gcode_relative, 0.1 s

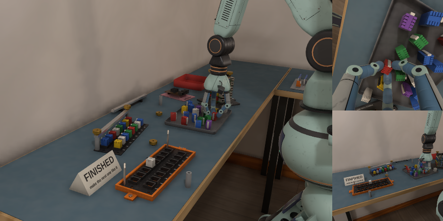R 324 -61 33, 0 0 -100, 100 -4 1, 19, tips 0 -17 146, 16 9 147, -14 8 147. Base. Camera -42 1105 465, 41 -85 -34, -89 -45 5

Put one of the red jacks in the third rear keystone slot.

G91 G1 X-0.1 Y0.0 Z2.0 A0.0 B0.0 C0.0 S2.6
